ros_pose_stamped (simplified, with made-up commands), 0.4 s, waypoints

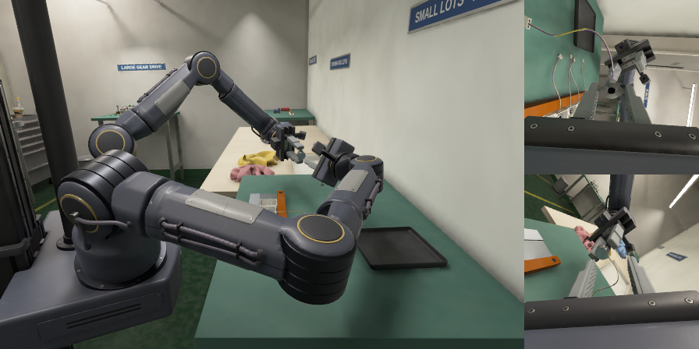R 563 -18 1054, 5 100 -1, 51 -1 86, 42. L 557 54 1043, -4 -98 -19, -7 -18 98, 35. Base. Camera 106 -736 1259, 37 88 -29, 92 -39 -2
right_pose: {position: {x: 0.5630, y: -0.0176, z: 1.0540}, orientation: {x: -0.206, y: -0.681, z: -0.682, w: 0.170}}
right_gripper: {position: 0.0425}
left_pose: {position: {x: 0.5570, y: 0.0537, z: 1.0427}, orientation: {x: 0.769, y: -0.040, z: 0.008, w: 0.637}}
left_gripper: {position: 0.0348}
base: {forward: 0.0000, left: 0.0000, turn_left: 0.000}

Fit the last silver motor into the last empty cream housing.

right_pose: {position: {x: 0.5324, y: -0.0667, z: 1.0575}, orientation: {x: -0.427, y: -0.631, z: -0.629, w: 0.157}}
left_pose: {position: {x: 0.5301, y: 0.0145, z: 1.0174}, orientation: {x: 0.892, y: -0.109, z: 0.004, w: 0.438}}
left_gripper: {position: 0.0323}
